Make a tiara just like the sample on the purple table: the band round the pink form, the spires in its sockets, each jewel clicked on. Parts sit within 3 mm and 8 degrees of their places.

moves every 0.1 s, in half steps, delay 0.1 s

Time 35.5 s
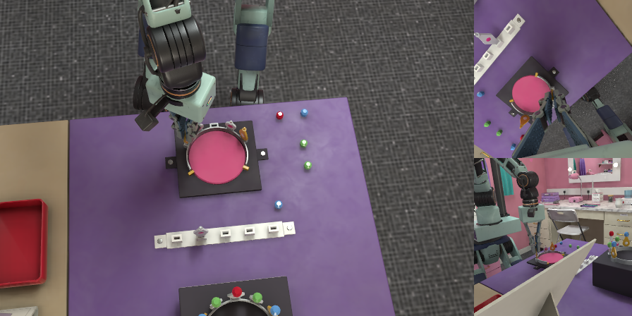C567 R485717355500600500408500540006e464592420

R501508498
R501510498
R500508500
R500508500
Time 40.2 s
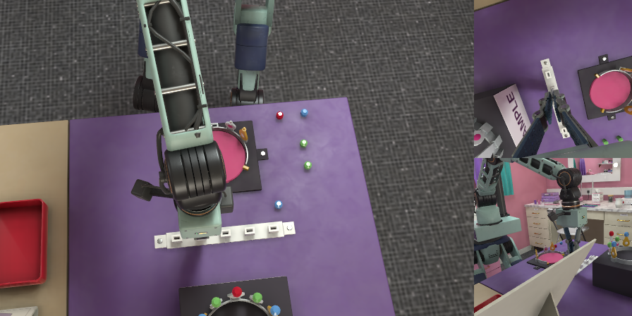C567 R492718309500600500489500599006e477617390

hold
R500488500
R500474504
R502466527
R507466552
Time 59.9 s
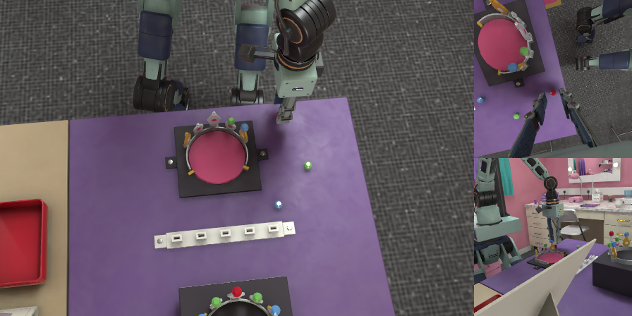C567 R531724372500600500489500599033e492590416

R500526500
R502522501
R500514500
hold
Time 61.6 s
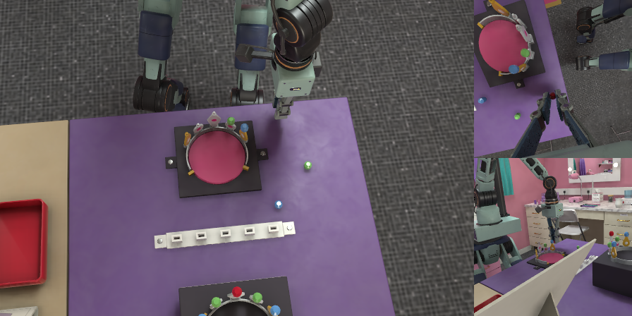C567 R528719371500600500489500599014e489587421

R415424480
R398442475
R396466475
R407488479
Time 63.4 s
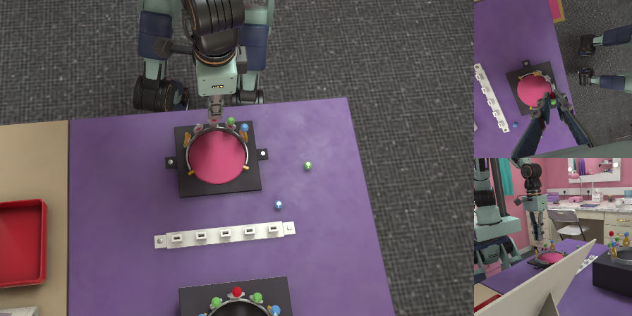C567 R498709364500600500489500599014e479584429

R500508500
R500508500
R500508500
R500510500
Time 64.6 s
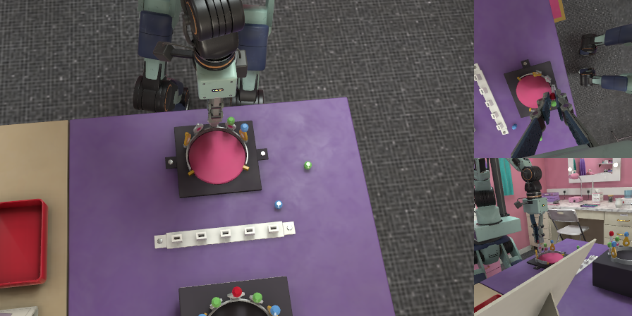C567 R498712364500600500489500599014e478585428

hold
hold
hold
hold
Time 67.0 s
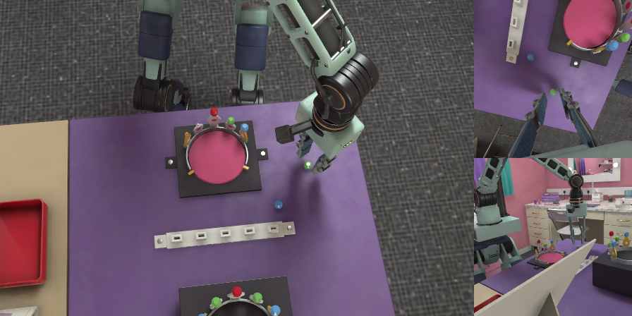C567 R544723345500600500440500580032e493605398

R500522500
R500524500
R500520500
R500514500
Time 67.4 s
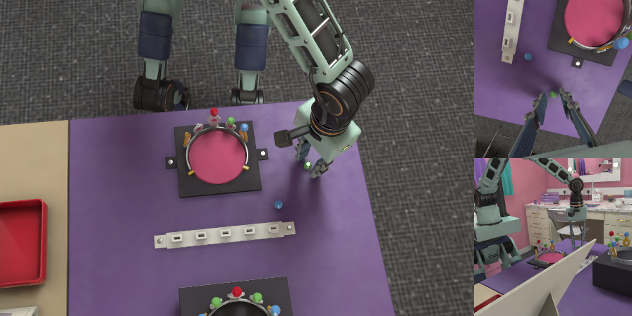C567 R544728345500600500440500580032e494607396

R500506500
hold
hold
R500500500500500500468
hold
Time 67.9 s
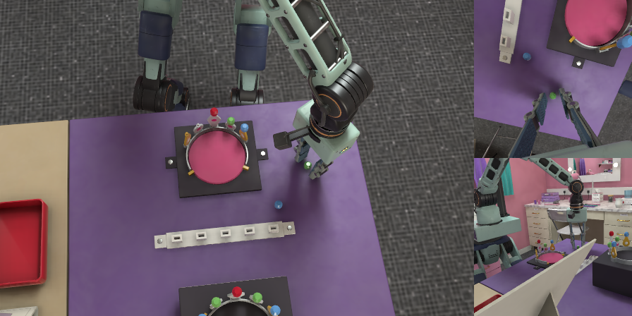C567 R544729345500600500440500580032e494608395

hold
hold
hold
hold
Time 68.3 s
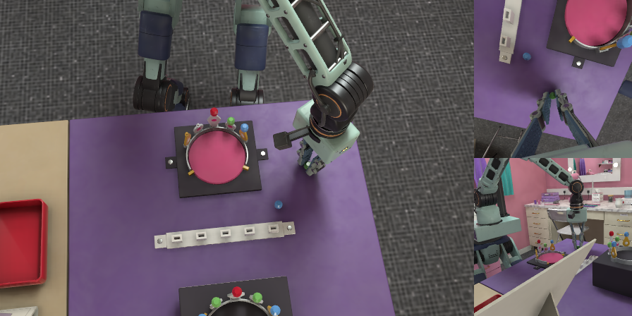C567 R544730345500600500440500580014e494608395

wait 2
R488476504
R471452508
R443434518
R420426526
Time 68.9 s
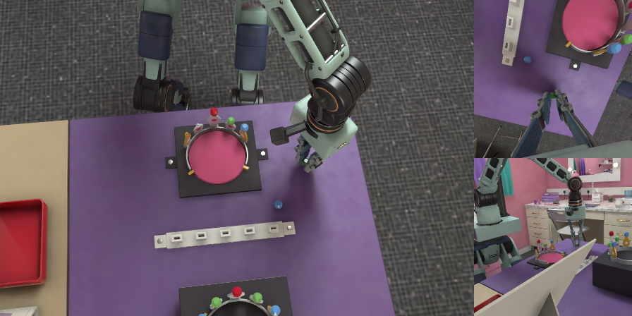C567 R541724346500600500440500580014e492604398

R406426529
R402434529e447452571
R398444532502500501500e453456574
R391450535
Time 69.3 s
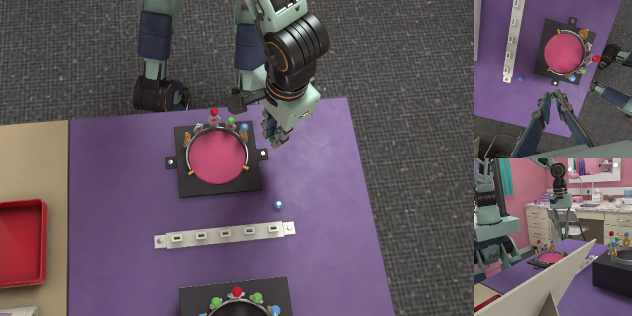C567 R522709351501600499440501580014e481592414

R389470534
R391496533
R411532526
R439560518
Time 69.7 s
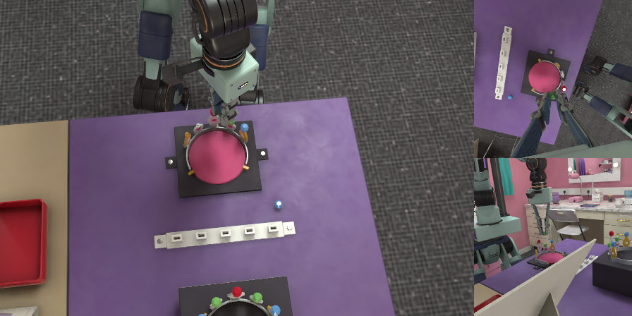C567 R499702359501600499440501580014e474585429

R471562508
R490548504
R499524502
hold
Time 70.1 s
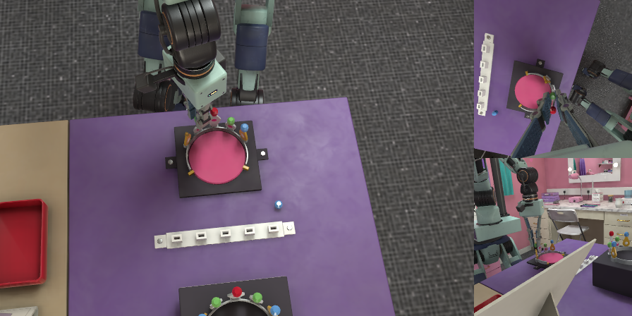C567 R490714361500600500440500580014e469587425

hold
hold
hold
R499502497
R499504497
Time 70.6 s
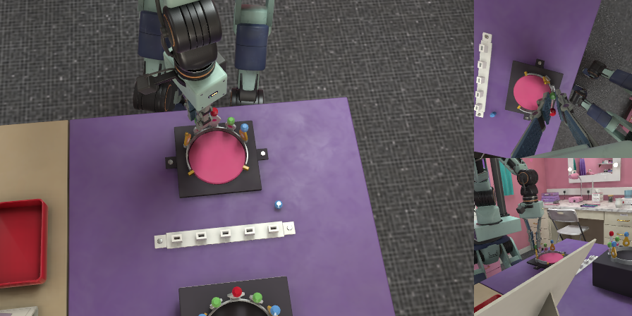C567 R490715362500600500440500580014e469588425

R500508500
R502510501
R500512500
R500512500
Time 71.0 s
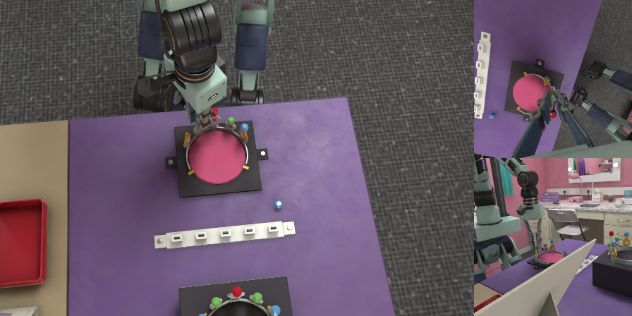C567 R490717361500600500440500580014e469588424

R500510500
R500510500
R500512500
R499516502
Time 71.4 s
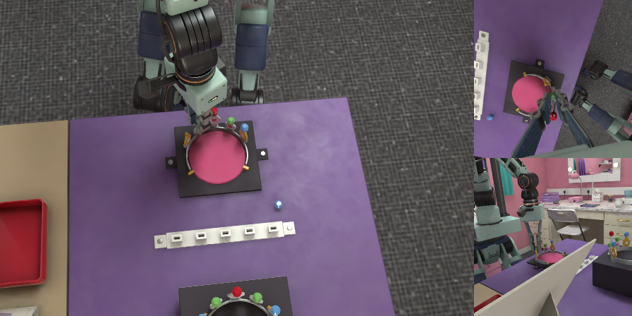C567 R490718361500600500440500580014e469589422

hold
R499514502
hold
hold
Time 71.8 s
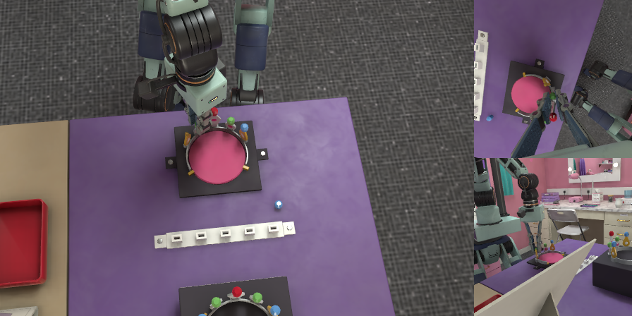C567 R490719361500600500440500580014e469589422

R499508502
R499504502500500500518
hold
R500504500
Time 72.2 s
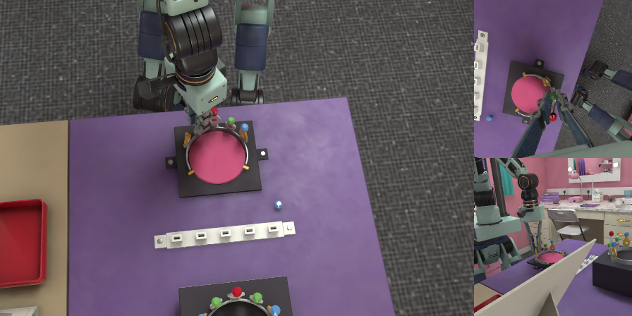C567 R490719362500600500440500580016e469589422

hold
hold
hold
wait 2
R501472498
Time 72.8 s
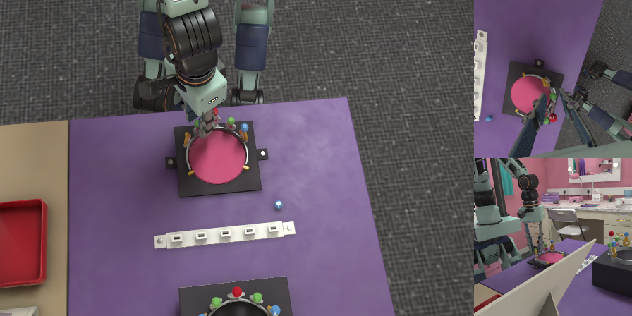C567 R490719361500600500440500580032e469589422

R504444495
R521424480500494500500
R543420459500488500500
R564446438502484501500
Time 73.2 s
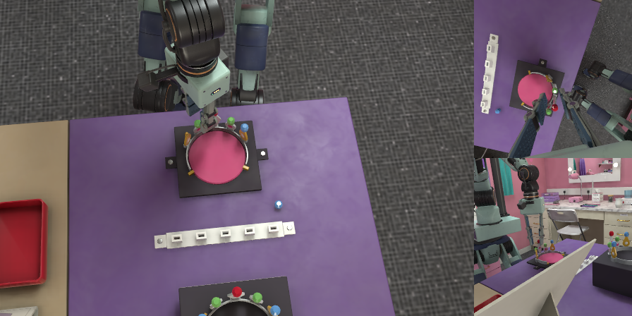C567 R492709359500600499439501579032e471586427

R580482425503480499500
R587516419501478498500
R584534422500478500500
R582548426500480500500
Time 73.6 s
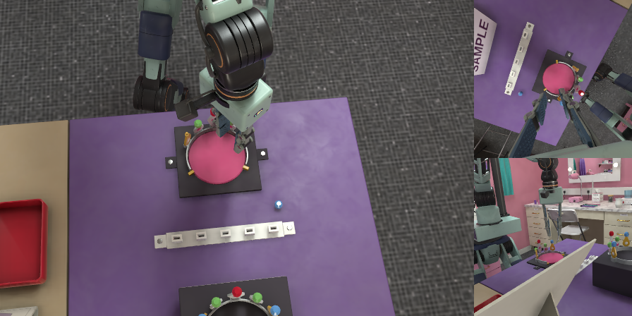C567 R508703344500600500428500570032e473593414

R578560426498480499500
R564564438496484498500
R552564452498486499500
R534554469
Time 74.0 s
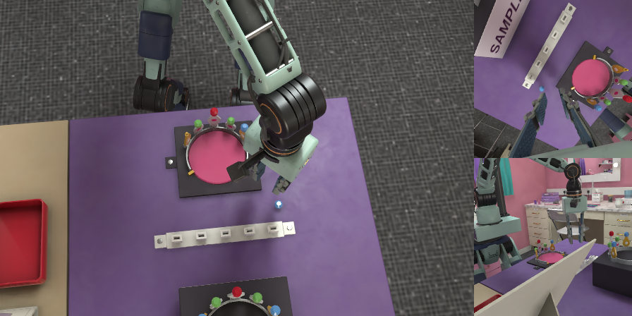C567 R524715329500600501419499559032e481608395

R518542483496496498500
R505522493496498498500
hold
hold
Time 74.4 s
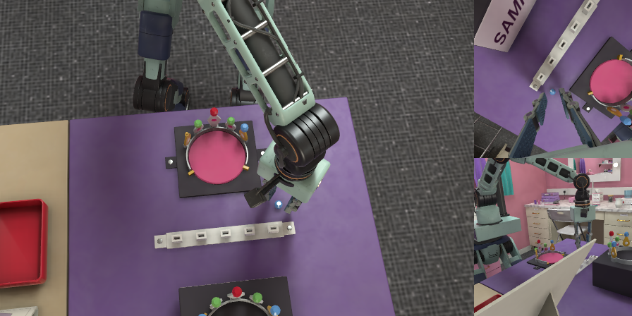C567 R529723325500600501417500555032e484615390

hold
R500506500
R500514500
R500522500
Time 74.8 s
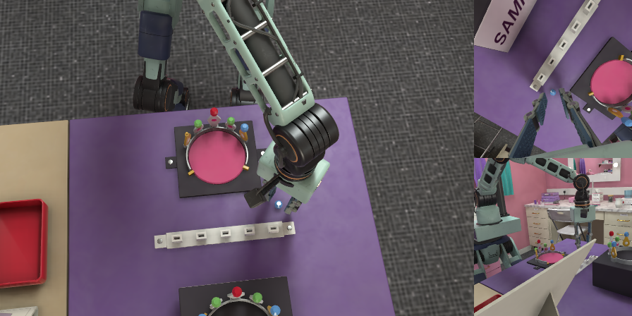C567 R529724324500600500417500555032e484615390

R500526500
R500522500
R502514501
hold
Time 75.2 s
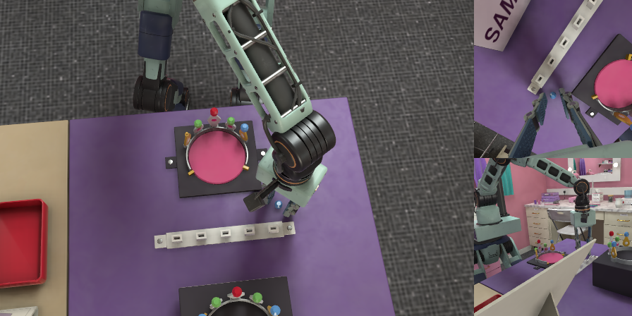C567 R529729324500600500417500555032e484618388

hold
R500500500500500500468
hold
hold
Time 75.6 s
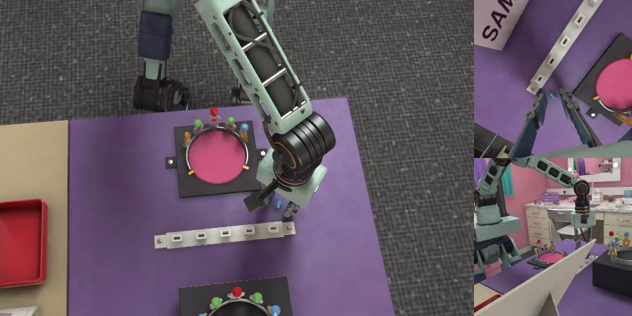C567 R529729324500600500417500555029e485618388

hold
hold
hold
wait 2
R487480510
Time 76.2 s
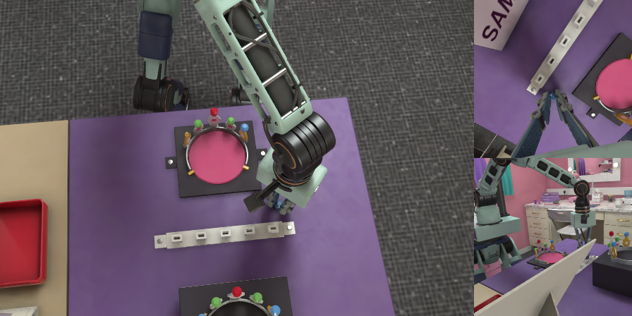C567 R529729324500600500417500555014e485618388

R470460520
R444450537
R422452552
R412454561
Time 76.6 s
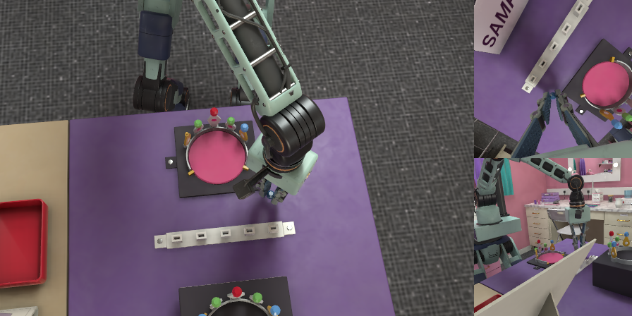C567 R520721330500600499417501555014e477607397

R407458563
R407464563
R404468565
R412476561502500501500
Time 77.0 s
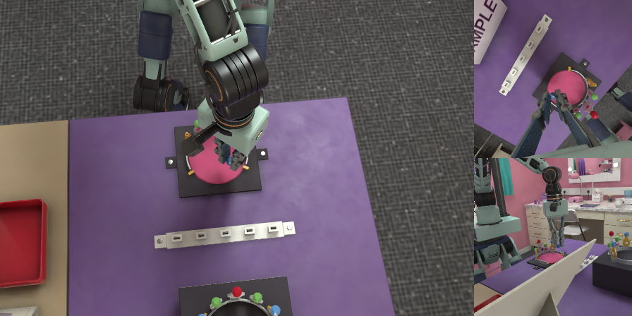C567 R500713344500600499417501555014e467594415

R425486551e473474556
R449500535e479488535
R468510519
R485510509
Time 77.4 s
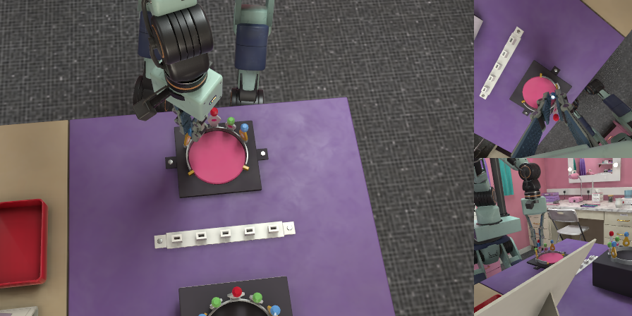C567 R486711354501600500417501555014e463591423

hold
hold
hold
R500502500
R500504500
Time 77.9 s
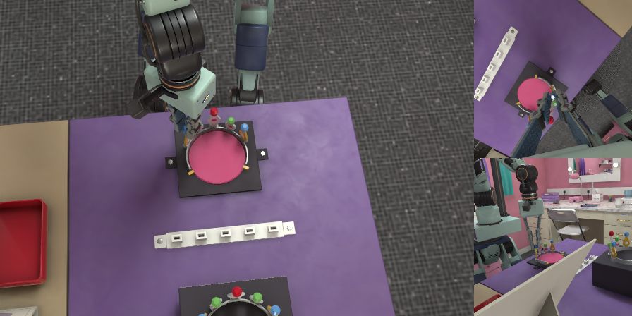C567 R485711355500600500417500555014e463591423

R500506500
R500508500
R502508501
R502508501
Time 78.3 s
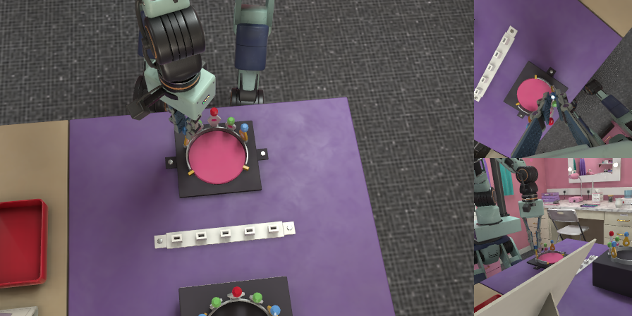C567 R485713355500600500417500555014e462591423

R500510500
R500510500
R500508500
R499510502
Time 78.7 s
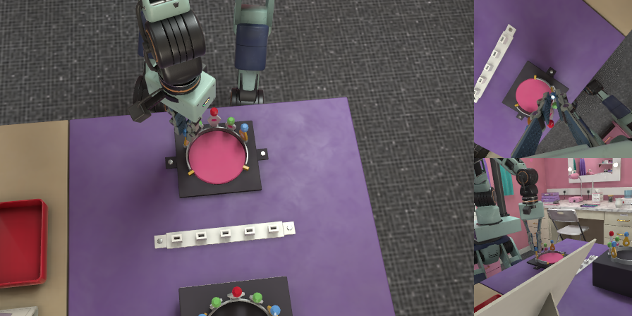C567 R485715355500600500417500555014e462592422

R499512502
R499516502
R499518502
hold
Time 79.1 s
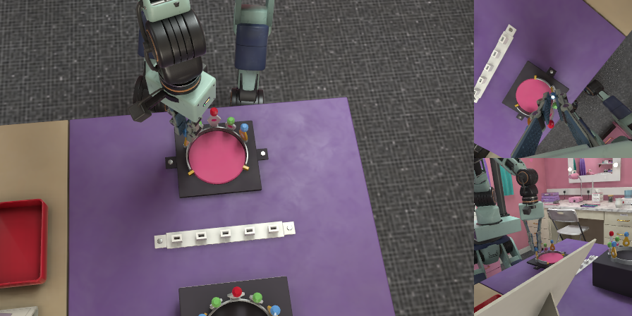C567 R485715355500600499417500555014e462592421

hold
hold
R499508502
R499504502502500501518
hold
